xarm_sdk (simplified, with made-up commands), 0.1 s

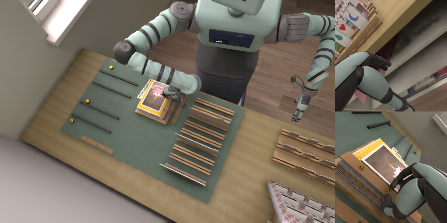R 411 -214 833, 7 0 -100, -18 -98 -1, 7, tips 14 25 90, 15 53 91, 5 37 54. L 287 384 720, -1 0 -100, -100 0 1, 81, tips 13 10 103, 18 -89 104, 3 -90 105. Base. Camera 839 -5 1832, -34 -19 -92, -26 96 -10
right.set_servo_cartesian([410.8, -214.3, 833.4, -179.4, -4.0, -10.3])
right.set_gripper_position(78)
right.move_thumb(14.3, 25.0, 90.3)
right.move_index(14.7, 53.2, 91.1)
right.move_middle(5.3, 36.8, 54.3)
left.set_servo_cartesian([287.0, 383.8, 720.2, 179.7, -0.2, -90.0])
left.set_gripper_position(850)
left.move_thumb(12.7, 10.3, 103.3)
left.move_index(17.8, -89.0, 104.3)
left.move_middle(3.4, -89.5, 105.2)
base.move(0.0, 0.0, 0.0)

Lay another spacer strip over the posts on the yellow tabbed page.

right.set_servo_cartesian([410.3, -213.8, 830.1, -179.4, -4.0, -10.3])
right.set_gripper_position(0)
right.move_thumb(14.4, 28.1, 89.1)
right.move_index(14.7, 50.0, 89.9)
right.move_middle(5.2, 36.9, 55.0)
left.set_servo_cartesian([287.1, 383.6, 720.2, 179.7, -0.2, -90.0])
